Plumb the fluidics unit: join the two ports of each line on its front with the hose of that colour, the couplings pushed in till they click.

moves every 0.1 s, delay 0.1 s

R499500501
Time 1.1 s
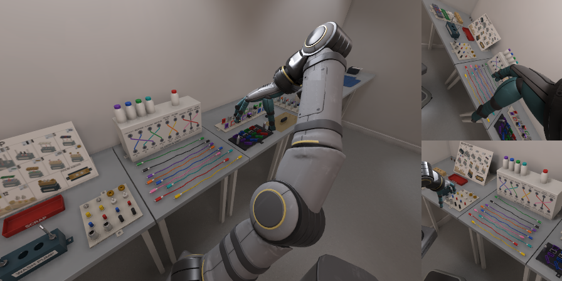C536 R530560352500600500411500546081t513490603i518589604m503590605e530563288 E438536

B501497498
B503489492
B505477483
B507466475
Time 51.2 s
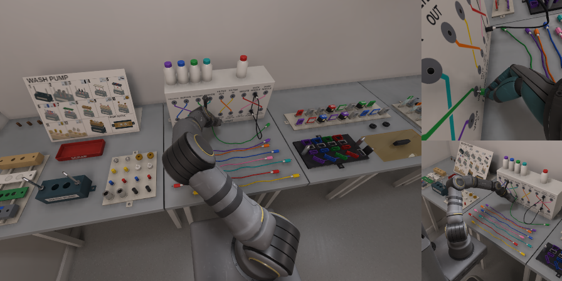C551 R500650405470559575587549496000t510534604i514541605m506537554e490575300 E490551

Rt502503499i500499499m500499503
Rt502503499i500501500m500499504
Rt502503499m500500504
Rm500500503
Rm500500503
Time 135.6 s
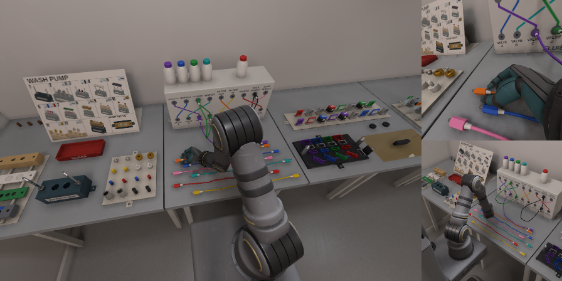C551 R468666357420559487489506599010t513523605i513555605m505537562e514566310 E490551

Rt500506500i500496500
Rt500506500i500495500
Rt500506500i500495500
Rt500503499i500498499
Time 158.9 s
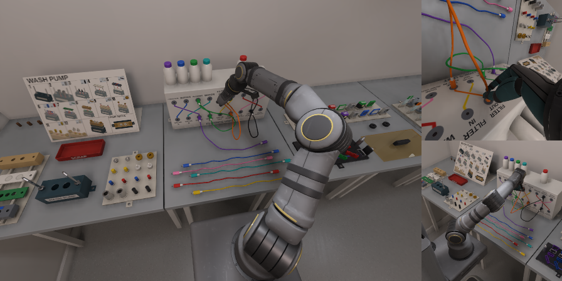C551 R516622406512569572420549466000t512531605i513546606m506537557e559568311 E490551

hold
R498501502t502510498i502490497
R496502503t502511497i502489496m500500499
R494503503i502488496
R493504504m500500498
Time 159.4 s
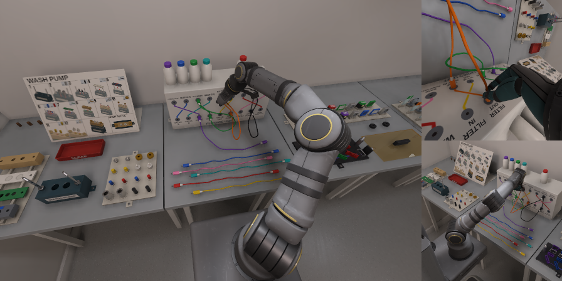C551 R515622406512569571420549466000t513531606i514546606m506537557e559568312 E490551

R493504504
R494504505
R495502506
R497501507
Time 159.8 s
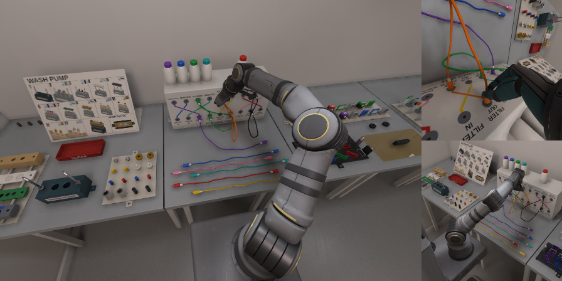C551 R513623406512569571420549466000t516531606i514546606m506537555e558569313 E490551

R498500509
hold
R499501509
hold
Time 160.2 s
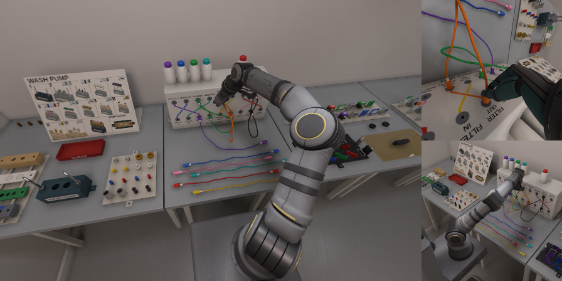C551 R513623407512569571420549466000t518532605i514546606m506537555e557569314 E490551

R500501508
hold
hold
hold
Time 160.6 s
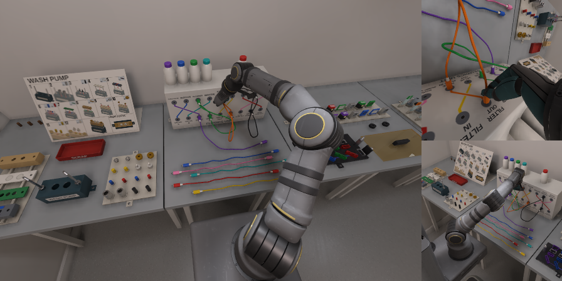C551 R513623407512569571420549466000t518534605i514546606m506537555e557570314 E490551

R500500508
R500499510
R500499512
R499499515501500500500
R499500514
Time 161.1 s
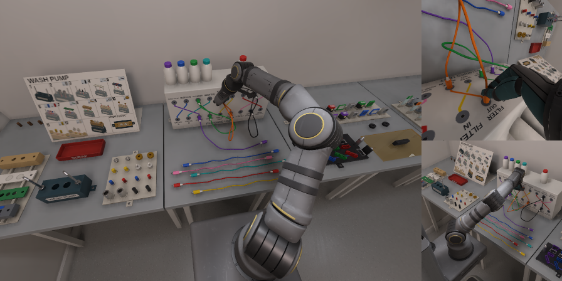C551 R513623408512569571420549466000t518534605i514546606m506537555e557570315 E490551

R500499514
R500500511
R500501507
R500502502
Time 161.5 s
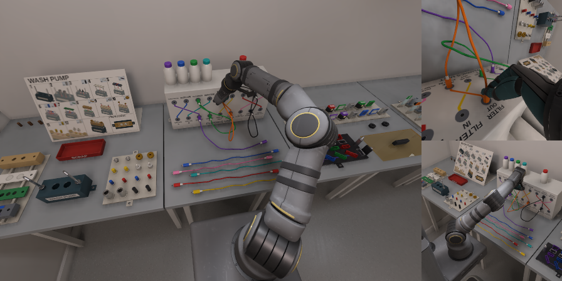C550 R512623409512570570420549465000t519535605i514547607m506537555e556571317 E490551

R500502498
R500502497
hold
hold
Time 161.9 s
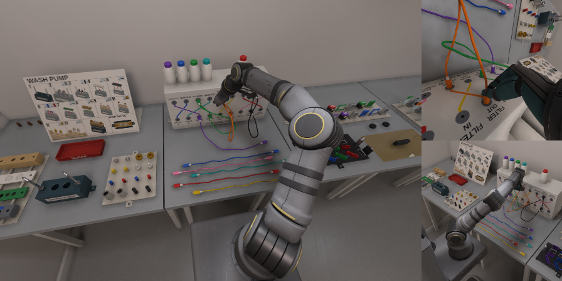C551 R513624407512569571420549466000t517534605i514546606m506537555e557569313 E490551

Rt496507498i501491497
Rm500500501
Ri501492498
R499498499t497503499i501496499m500500503
R499495497t497496499i500504500m500500505
R500490493t496492499i499510500m500500505
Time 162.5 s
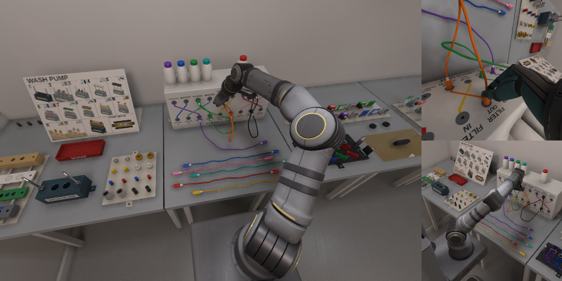C551 R513624407512569572420549466000t516531606i514545606m506537557e558569313 E490551

R502485488500502501500t496493499i499511499m500500505
R510482480500505502500t498494499i499509498
R518481474500510503500i500505499
R528481466499515505500t500499500
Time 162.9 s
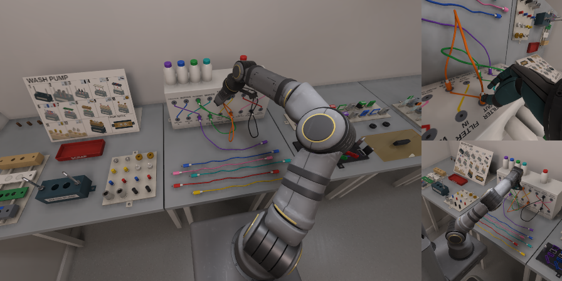C551 R514619402513569571418548469010t513523605i513555605m506537562e559566309 E490551

R536484461499519506500
R541492459499522507500
R542502460500523507500e503479445
R541516462501524507500
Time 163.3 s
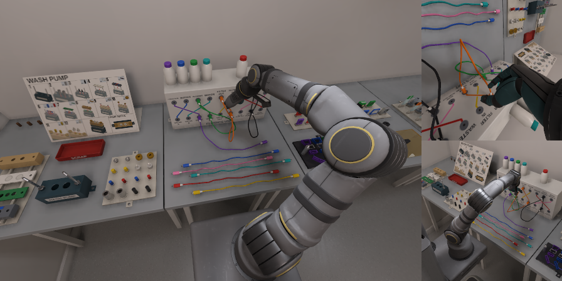C551 R527614389524570567410542489011t513523605i513556605m506537563e561556292 E490551

R539528465501525508500
R538538466502525508500
R536544468502525507500
R535547468503524507500
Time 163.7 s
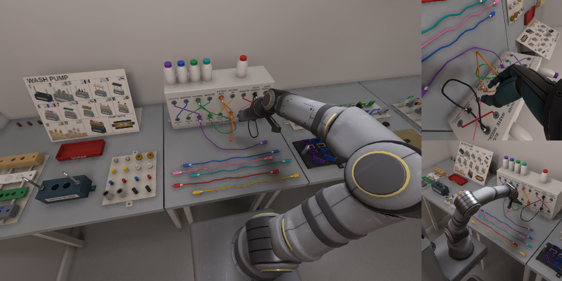C551 R540624376536572559407533517011t513523605i513556605m506537563e561551276 E490551

R534548469503524506500
R533548470504525506500
R532546473504525506500
R526541483505525506500
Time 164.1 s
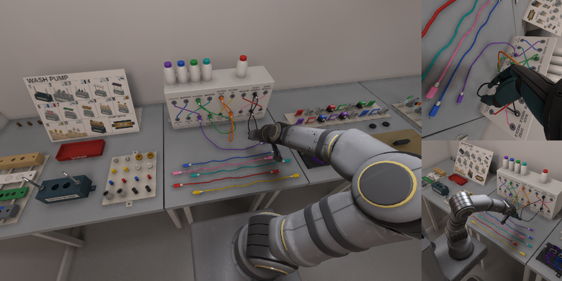C551 R553640365547573550414524545011t513523605i513556605m506537563e561550271 E490551

R519535497506525505500
R509527515506525504500e494504541
R502519530507525504500
R498514539506524503500
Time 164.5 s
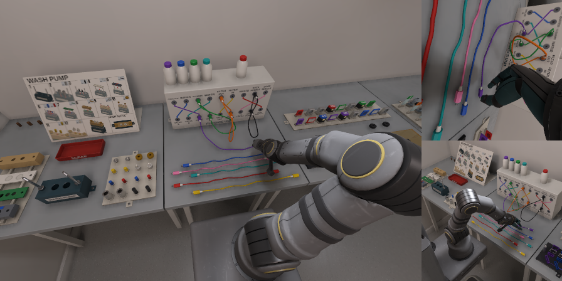C551 R559652365555573540430515569011t513523605i513556605m506537563e559551279 E490551

R495512541505521502500
R495511535504517501500
R496510527503512501500
R499508517502508500500i499499500
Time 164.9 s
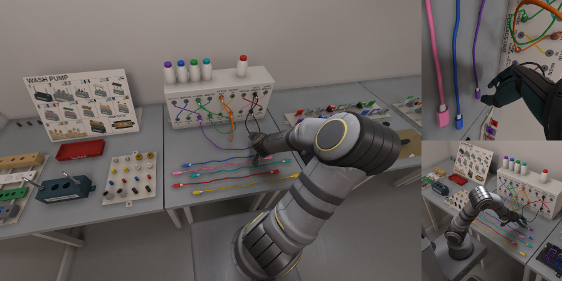C551 R558657377562573530448508585011t513523605i513556605m506537563e559556294 E490551

R501506510
R502504504501501500500
R502503502
hold
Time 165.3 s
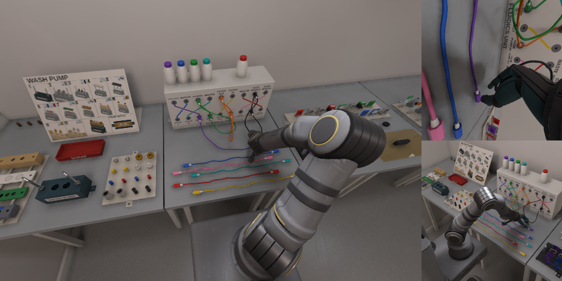C551 R558659380563572528453507588011t513523605i512555605m506537563e559559300 E490551

hold
hold
R501502501
R503505501500499500500
R505510501i500501500
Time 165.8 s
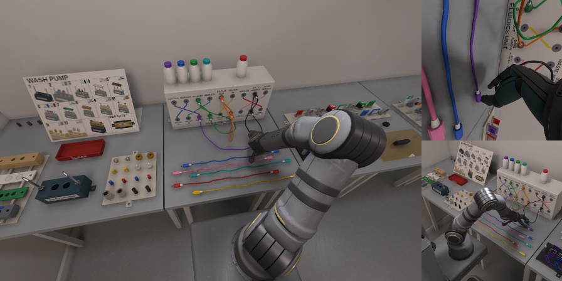C551 R559659380563572529452507588011t513523605i512555605m506537563e560560300 E490551

R507514501500499500500
R507514502
R505513502
R503509501e509509504
